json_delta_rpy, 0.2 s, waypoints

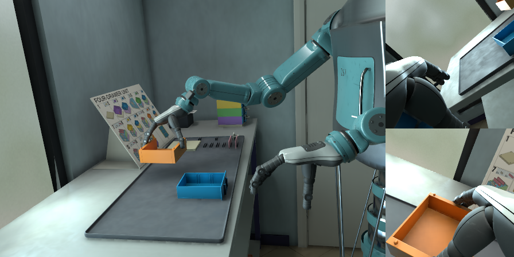R 671 -126 902, 10 41 -91, 97 -25 0, 96, tips 16 -16 121, 22 111 121, 4 110 124. L 388 243 883, 42 0 -91, -91 0 -42, 96, tips 15 12 123, 21 -106 124, 4 -106 125. Base. Camera 530 842 1184, 4 -97 -23, -100 -2 -9

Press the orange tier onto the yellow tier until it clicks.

{"right": {"position": {"x": -56.9, "y": -110.6, "z": 23.2}, "rotation": {"roll": 0.4, "pitch": -0.2, "yaw": -16.0}, "thumb": {"thumb_x": -1.5, "thumb_y": 35.8, "thumb_z": 3.1}, "index": {"index_x": -1.5, "index_y": -31.6, "index_z": 6.2}, "middle": {"middle_x": 0.6, "middle_y": -21.6, "middle_z": 2.0}}, "left": {"position": {"x": 0.1, "y": -0.2, "z": 0.5}, "rotation": {"roll": -0.1, "pitch": 0.6, "yaw": 0.0}}, "base": {"forward": 0.5, "left": 0.0, "turn_left": 0.0}}
